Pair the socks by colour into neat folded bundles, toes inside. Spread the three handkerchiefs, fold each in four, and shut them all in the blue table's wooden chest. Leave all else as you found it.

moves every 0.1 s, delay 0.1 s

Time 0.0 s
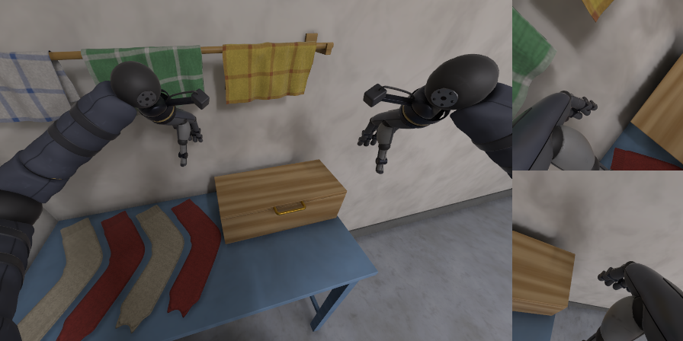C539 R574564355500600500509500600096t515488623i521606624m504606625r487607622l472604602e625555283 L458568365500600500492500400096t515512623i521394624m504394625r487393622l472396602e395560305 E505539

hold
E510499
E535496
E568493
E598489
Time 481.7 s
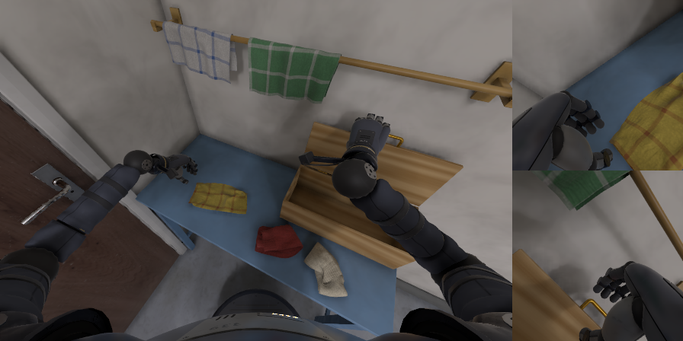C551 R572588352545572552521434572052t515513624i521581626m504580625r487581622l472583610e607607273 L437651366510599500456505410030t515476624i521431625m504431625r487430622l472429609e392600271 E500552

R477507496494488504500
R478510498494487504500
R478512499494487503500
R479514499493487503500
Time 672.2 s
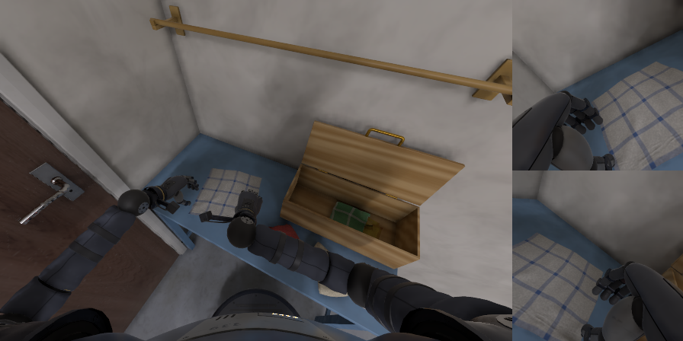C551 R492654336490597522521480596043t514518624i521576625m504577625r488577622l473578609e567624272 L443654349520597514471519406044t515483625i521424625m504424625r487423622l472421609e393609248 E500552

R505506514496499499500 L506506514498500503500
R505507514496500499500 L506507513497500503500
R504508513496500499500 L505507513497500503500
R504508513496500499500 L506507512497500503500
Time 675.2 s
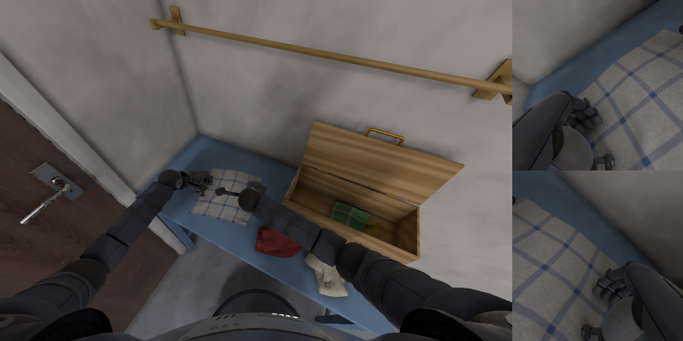C551 R497672354494600503520499598043t514518624i521576625m504576625r488577622l473578609e562620282 L449672366506600499469501405044t515483624i521424625m504424625r487423622l472421609e409614270 E500552

L500506500
hold
R500506499 L500507499t501500500
L500506499
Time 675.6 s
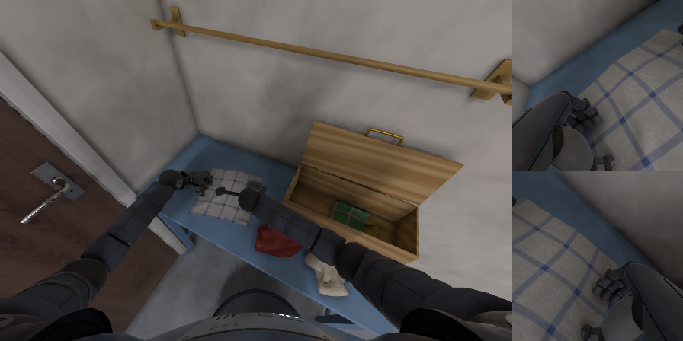C551 R497672354493600502520499598043t514518624i521576625m504576625r488577622l473578609e562619282 L449672366506600499469501405044t514483624i521424625m504424625r487423622l472421609e409614271 E500552

Rt502499500m501501501
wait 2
Lm501499501
L500506500499500500500
Rm500502501 Lt502500500
Lm500499501
Lt501499500
hold
Lm500498501
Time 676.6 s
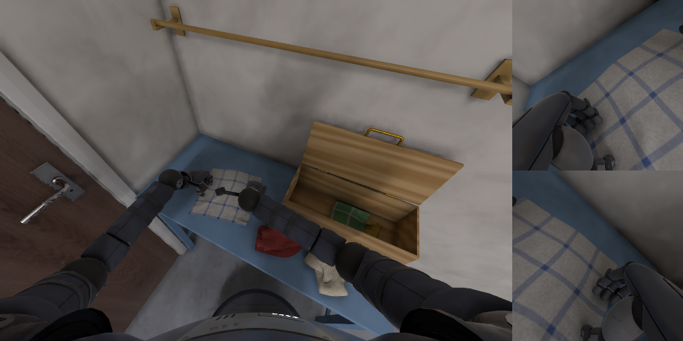C551 R497672354493600503520499598043t515518625i521576625m504576626r488577622l473578609e562620282 L449672367506600499469501405044t515483625i521424625m504424625r487423622l472421609e409615271 E500552

hold
Rt502499501 Lt501498501
Rm499502502
L500507499m499498501
Rt502498500 L500507499m499498501
L500506499499500500500
Rm500503501
L500507500t502499500
R501507499
Lt502499499
R501507500t500499500
Rm501503501 Lm500497500
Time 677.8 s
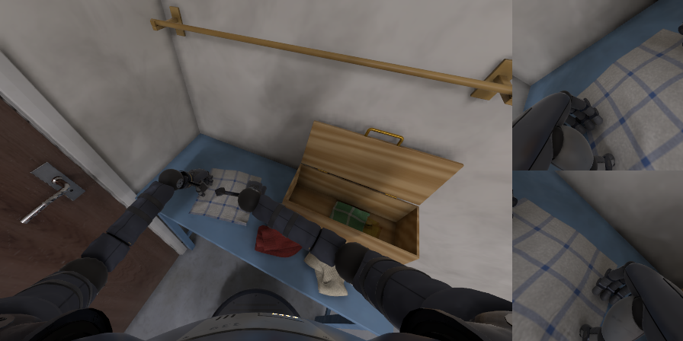C551 R497672354494600503520498598044t516517624i521576625m504576625r488577622l473578609e562620282 L449672367506600499469501405043t516482624i521424625m504424625r487423622l472421609e409614271 E500552

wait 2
Rt499505500i500495500m500496500r500495500l500494500 Lt499496500i500505500m500503501r500505500l500505500
Rm500495500
Ri500495500r500495500l500495500 Li500505500m500504501r500505500l500505500
Rt499505500i500495500m500495500r500495500l500495500 Lt500497500i500505500m500504500r500505500l500505500
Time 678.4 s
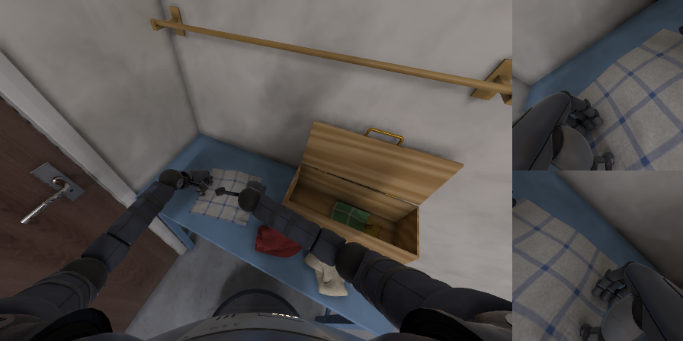C551 R497672354493600503520499598039t516519624i521572625m504573625r488572622l472573609e562620282 L449672367506600499469501405037t515479624i521428625m504426625r487428622l472426609e409615271 E500552

Ri500495500m500496500r500495500l500495500 Lt500497500i500505500m500504500r500505500l500505500
Rt500505500i500495500m500496500r500495500l500495500 L499507499i500505500m500504500r500505500l500505500
R501507500500501499500t500506500i500495500m500496501r500495500l500495500 Lt500497500i500505500m500504500r500505500l500505500
Rt500506500i500495500m500496501r500495500l500495500 Lt500497501i500505500m500504501r500505500l500505500
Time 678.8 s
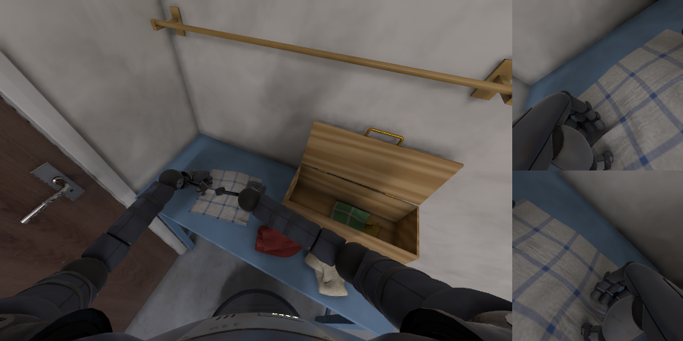C551 R497672354493600502520499598032t515520625i521566625m504568625r488566622l472568609e561620282 L449672367506600499469501405030t515478624i521434625m504430625r487434622l472432609e409615271 E500552

R502506501t500507499i500495500m500496500r500495500l500495500 Lt500496501i500505500m500504501r500505500l500505500
R502507501t500507500i500495500m500495500r500495500l500495500 Lt500495500i500505500m500504500r500505500l500505500
Rt499506500i500495500m500495500r500495500l500495500 Lt500493500i500505500m500505500r500505500l500505500
Rt499506500i500495500r500494500l500495500 Lt500497499i500505500m500505500r500506500l500505500
